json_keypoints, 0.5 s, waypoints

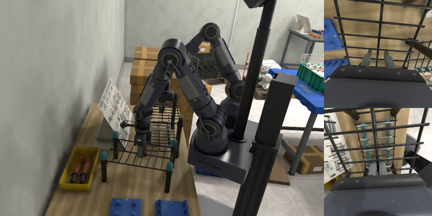R 411 -12 199, -1 0 -100, -86 -52 1, 6. L 345 297 128, 0 0 -100, 35 -94 0, 36. Base. Camera -199 1197 910, 40 -80 -45, -87 -48 8
{"right": {"points": [411.7, -12.0, 319.2, 421.8, -5.1, 199.2, 399.8, -18.4, 199.3]}, "left": {"points": [345.6, 297.2, 247.9, 354.9, 270.9, 127.9, 335.4, 323.7, 128.0]}, "base": [0.0, 0.0, 0.000]}

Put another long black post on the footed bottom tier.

{"right": {"points": [411.7, -12.1, 320.7, 419.2, -6.5, 200.6, 402.1, -16.9, 200.7]}, "left": {"points": [345.3, 297.1, 229.2, 355.0, 270.9, 109.1, 335.5, 323.6, 109.2]}}
